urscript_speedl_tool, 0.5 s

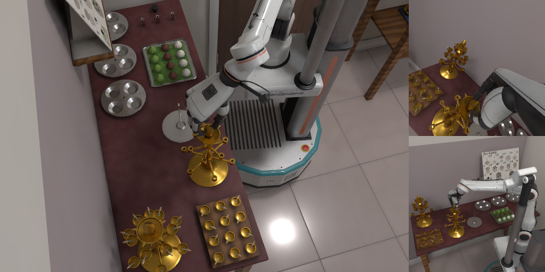R 9 1048 587, 0 100 -1, -89 0 -46, 13, tips 19 40 176, 23 86 178, 10 63 99, -14 59 87, -31 57 79. Base. Camera 1358, 0 88 47, 100 0 0

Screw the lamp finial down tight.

speedl(in_tool([0.000, 0.000, 0.000, 0.00, 0.00, 0.00]), a=5)
rq_move(228)
set_thumb([-0.035, -0.006, 0.002])
set_index([0.030, 0.007, 0.002])
set_middle([0.000, 0.000, 0.000])
set_ring([0.000, 0.000, 0.000])
set_little([0.000, 0.000, 0.000])
set_base([0.000, 0.000, 0.000])
